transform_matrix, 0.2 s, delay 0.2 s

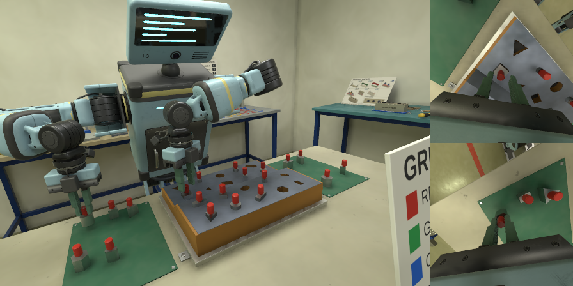R 325 -354 61, 0 0 -100, 22 98 0, 15. L 389 -82 83, 0 0 -100, -47 88 0, 34. Base. Camera 945 -258 378, -85 43 -29, 47 88 -7
right matrix: -0.976 0.216 0.001 0.325 0.216 0.976 0.002 -0.354 0.000 0.002 -1.000 0.061; gripper: 0.015
left matrix: -0.880 -0.475 0.002 0.389 -0.475 0.880 0.003 -0.082 -0.003 0.002 -1.000 0.083; gripper: 0.034
base: 0.000 0.000 0.000

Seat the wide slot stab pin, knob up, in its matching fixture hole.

right matrix: -0.988 0.155 0.003 0.337 0.155 0.988 0.004 -0.322 -0.003 0.005 -1.000 0.132; gripper: 0.011
left matrix: -0.927 -0.375 0.004 0.383 -0.375 0.927 0.003 -0.014 -0.005 0.001 -1.000 0.118
